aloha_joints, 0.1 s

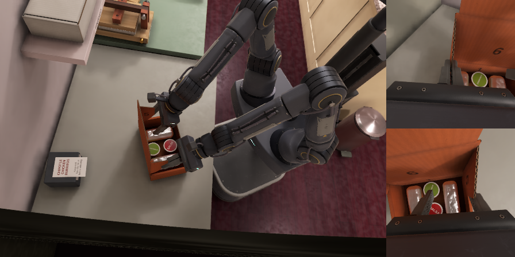R joints -32 35 -16 91 -34 43 51, 572 -105 132, 43 -9 -90, -21 -98 1, 70. L joints -57 44 -46 108 20 -9 -3, 597 57 135, 82 -8 -57, -10 -100 0, 2. Torso joints 394. Base. Camera 743 281 1027, -29 -32 -90, -90 40 15
[-0.993, 0.769, -0.811, 1.887, 0.342, -0.164, -0.059, 0.02, -0.564, 0.610, -0.275, 1.587, -0.594, 0.754, 0.882, 0.64, 0.394, 0.000, 0.000, 0.000]

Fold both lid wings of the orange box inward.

[-0.930, 0.773, -0.706, 2.002, 0.334, -0.474, -0.055, 0.00, -0.690, 0.597, -0.403, 1.740, -0.752, 0.568, 1.094, 0.63, 0.394, 0.000, 0.000, 0.000]
